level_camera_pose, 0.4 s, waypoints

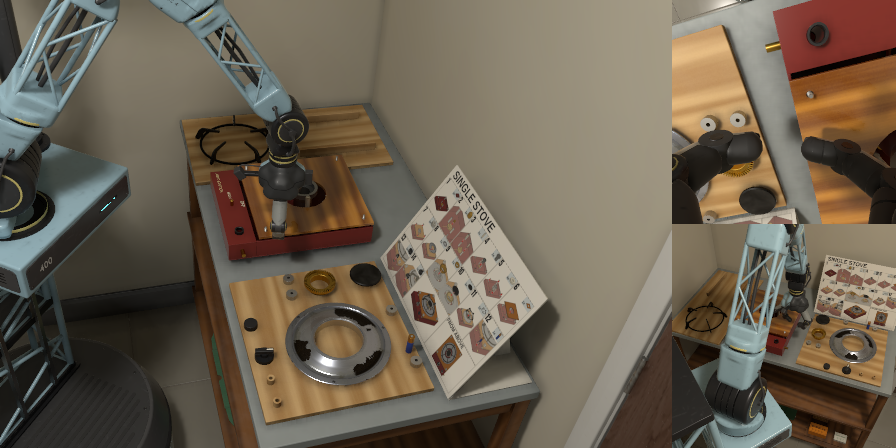R -38 1121 1285, 0 100 0, 2 0 100, 33, tips 0 -31 158, 30 124 157, 0 25 159, -30 122 160. Base. Camera 1247, 5 65 75, 100 -8 0
R491780571500600500502500600033t500500500i500500500m500500500r500500500 B500500500

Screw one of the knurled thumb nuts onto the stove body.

R494783562501600501549499587034t500501500i500501500m500503501r500503497
